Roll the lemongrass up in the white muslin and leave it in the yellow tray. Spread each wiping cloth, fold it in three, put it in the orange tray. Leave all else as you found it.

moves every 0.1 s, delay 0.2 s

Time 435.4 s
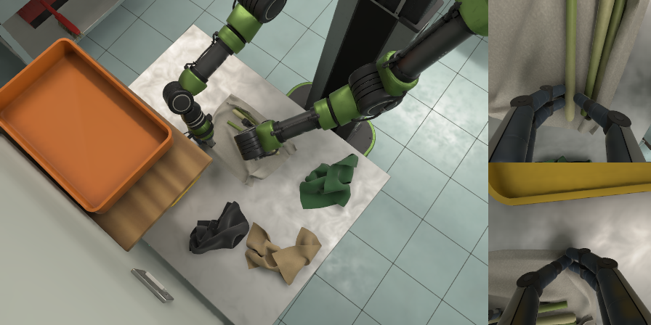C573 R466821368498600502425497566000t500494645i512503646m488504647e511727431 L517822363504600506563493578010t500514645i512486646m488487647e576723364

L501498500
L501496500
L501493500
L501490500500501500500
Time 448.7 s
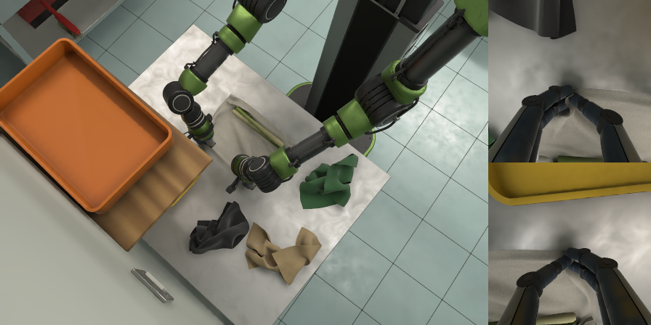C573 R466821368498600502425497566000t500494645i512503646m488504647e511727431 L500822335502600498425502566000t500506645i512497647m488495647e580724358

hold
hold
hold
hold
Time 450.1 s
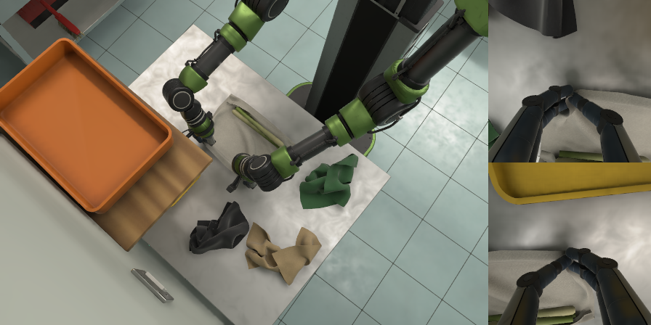C573 R467817369498600501425497566000t500494645i512503646m488504647e515729435 L501819336502600498425502566000t500506645i512497647m488495647e585726360

R512480511499500501500 L513482512
R512480511499500501500 L514483513499500501500
R512480512499500501500 L513483513499500501500
R512480512499500501500 L513483513499500501500
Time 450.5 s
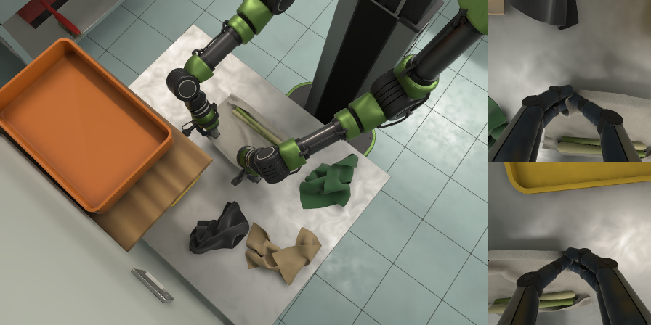C573 R471810372496600499425498566000t500494645i512503646m488504647e522729441 L505813339501600497425503566000t500506645i512497647m488495647e593728365

R512480512499500501500 L512482512
R512481511499500501500 L512482512499500501500
R512481512 L513482512
R512481512499500501500 L513482512499500501500
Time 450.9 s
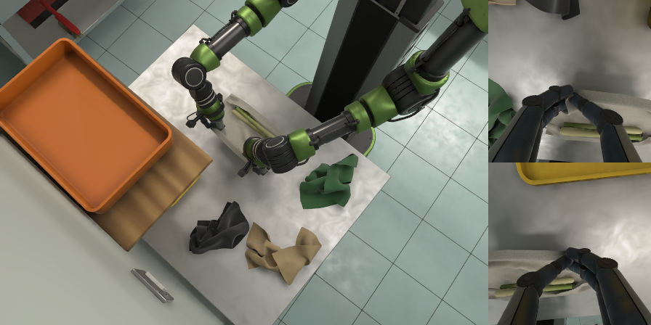C573 R475803376495600498425498566000t500494645i512503646m488504647e528730447 L509807343499600495425502566000t500506645i512497647m488495647e600729368

R513482514 L512482512499500501500
R514484515499500501500 L513483513
R514486515 L513484514499500501500
R514488515500500500500 L514485514
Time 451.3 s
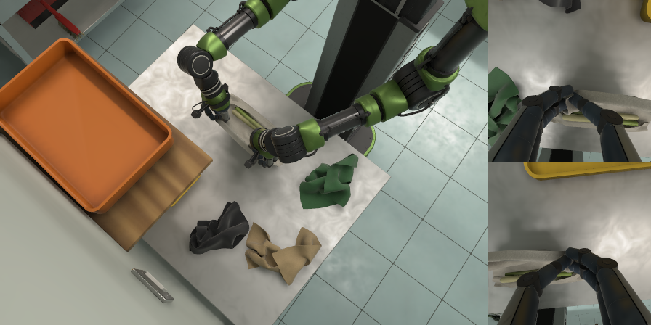C573 R479796380494600497425498566000t500494645i512503646m488504647e534729452 L513801347498600494425502566000t500506645i512497647m488495647e607730371

R514490515 L514488515
R514490515 L514489515
R515491516 L514491515
R515492516501500499500 L514492515500500499500
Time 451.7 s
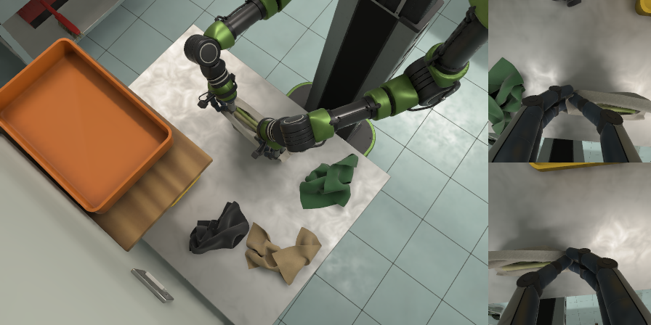C573 R483792386494600497425498566000t500494645i512503646m488504647e539728456 L518796352497600493425502566000t500506645i512497647m488495647e614730374

R515493517 L514492515
R515495517 L514493516
R515497517501500500500 L515494516501500500500
R515499517501500499500 L515496516
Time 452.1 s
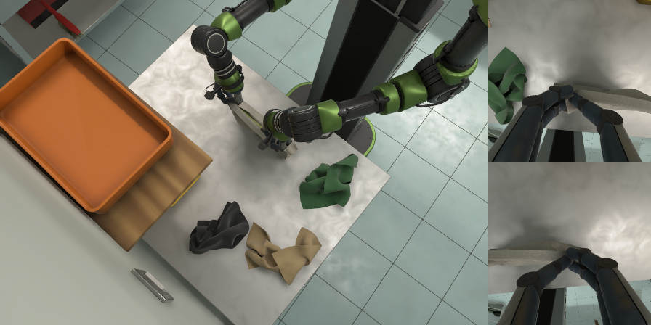C573 R488790391495600497425498566000t500494645i512503646m488504647e544727461 L522793357498600493425503566000t500506645i512497647m488495647e620729375

R515501517502500499500 L515498516501500499500
R514503517 L515500516
R515505517502500499500 L514502516502500499500
R514506516 L514504516502500499500
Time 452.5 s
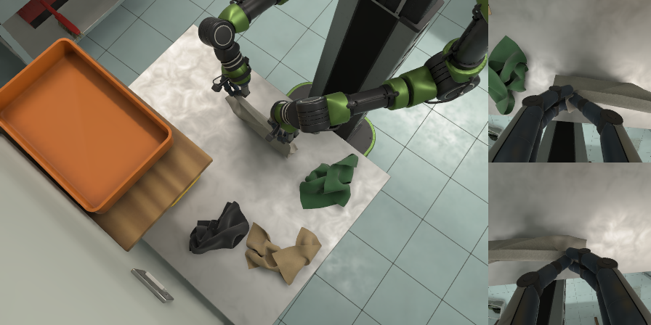C573 R493790397495600499425497566000t500494645i512503646m488504647e549725464 L527792363498600494425503566000t500506645i512497647m488495647e625728376

R514507516502500499500 L514506516502500498500
R513508515502500498500 L514507516
R513509515 L513508515502500498500
R513510514501500498500 L513509515
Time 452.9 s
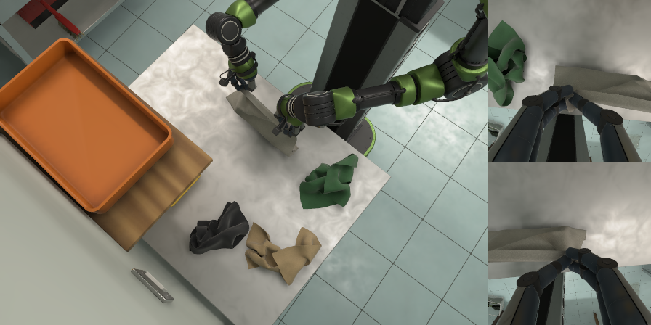C573 R498792402497600501425497566000t500494645i512503646m488504647e554723467 L532793368500600496425503566000t500506645i512497647m488495647e630727376

R512511513501500499500 L512510514502500499500
R511512512502500499500 L512511513502500499500
R509513511502500499500 L510511511502500499500
R509514511 L509512510502500498500
